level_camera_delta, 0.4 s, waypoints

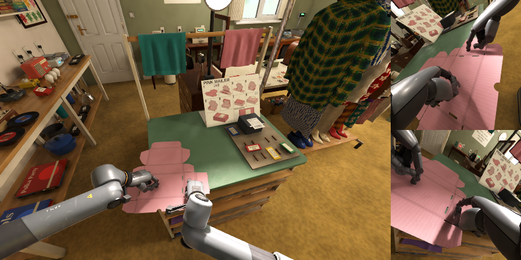R -21 651 269, -8 100 4, 4 -4 100, 0, tips 35 77 95, 30 116 118, 6 40 65, -13 38 60. L -212 634 290, 2 99 -12, -59 -8 -80, 0, tips 35 -77 95, 27 -87 125, 6 -40 65, -13 -38 60. Base. Head -6 43. Camera 1456, 0 68 73, 100 0 0

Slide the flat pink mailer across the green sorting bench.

R500507499497500499500t500500500i498480506m500500500r500500500 L495515497496499503500t500500500i501489499m500500500r500500500 B500500500 E501500
